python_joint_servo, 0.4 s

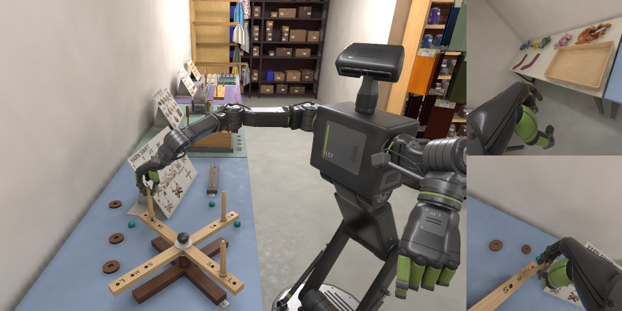R joints 92 28 -93 58 -125 79 -100, 686 -288 227, 3 -1 -100, 70 -71 2, 8, tips 15 35 124, 24 57 125, 6 57 125, -11 43 56, -22 42 51. L joints 76 78 -44 110 68 -98 48, 441 438 373, 0 0 -100, -90 -43 0, 38, tips 15 -11 114, 15 -83 115, 6 -43 74, -10 -40 66, -21 -39 59. Torso joints 462. Base. Camera 880 615 772, -46 -79 -42, -87 50 1
right.servo_j([1.600, 0.492, -1.629, 1.010, -2.178, 1.379, -1.753])
right.gripper.move(0.008)
right.move_thumb(0.015, 0.035, 0.124)
right.move_index(0.024, 0.057, 0.125)
right.move_middle(0.006, 0.057, 0.125)
right.move_ring(-0.011, 0.043, 0.056)
right.move_little(-0.022, 0.042, 0.051)
left.servo_j([1.322, 1.368, -0.761, 1.928, 1.187, -1.719, 0.841])
left.gripper.move(0.038)
left.move_thumb(0.015, -0.011, 0.114)
left.move_index(0.015, -0.083, 0.115)
left.move_middle(0.006, -0.043, 0.074)
left.move_ring(-0.010, -0.040, 0.066)
left.move_little(-0.021, -0.039, 0.059)
torso.move(0.462)
base.move(0.000, 0.000, 0.000)

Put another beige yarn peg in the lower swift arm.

right.servo_j([1.593, 0.495, -1.631, 1.017, -2.183, 1.374, -1.744])
right.gripper.move(0.000)
right.move_thumb(0.014, 0.045, 0.121)
right.move_index(0.023, 0.053, 0.123)
right.move_middle(0.005, 0.051, 0.122)
right.move_ring(-0.010, 0.043, 0.056)
right.move_little(-0.021, 0.041, 0.051)
left.move_middle(0.006, -0.043, 0.073)
